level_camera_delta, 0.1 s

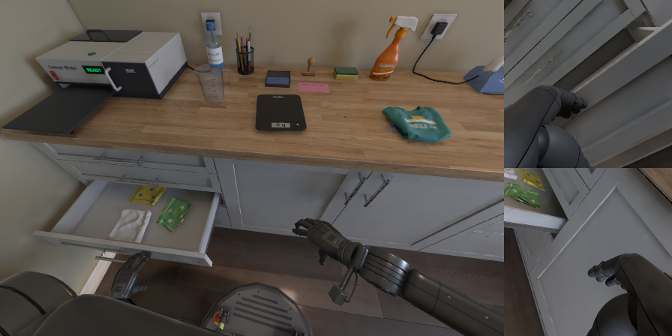R 162 602 182, -10 98 14, -58 -18 79, 96, tips 15 -12 123, 21 104 125, 4 106 125, -13 107 122, -28 104 103. L -419 791 147, 2 87 50, -4 50 -86, 96, tips 15 13 123, 21 -105 124, 4 -107 126, -13 -107 122, -28 -104 102. Base. Head 14 46. Camera 1324, -2 77 63, 100 2 0

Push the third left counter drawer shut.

R500500500t500500501i500502500m500500500r500500500l500500500 L504500523500500500500t500499501i502492496m500500500r500500500l500500500 B500500500
